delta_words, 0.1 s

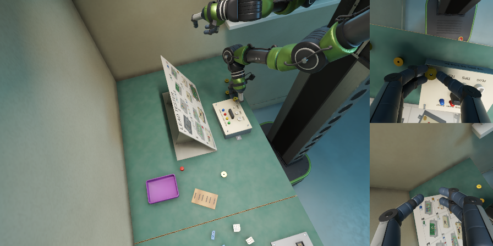R 20 529 775, -38 75 54, 89 46 0, 29, tips 0 -23 145, 12 23 147, -12 22 147. L 176 861 660, 0 100 0, 33 0 -95, 15, tips 0 18 144, 12 -15 145, -12 -14 145. Base. Camera 926, -8 85 52, 100 9 0

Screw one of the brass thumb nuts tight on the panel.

R right 0 close 1t500500500i500500500m500500500 L left 1 up 1 away 2 cw 37 close 15t500486495i500508497m500507497 B500500500
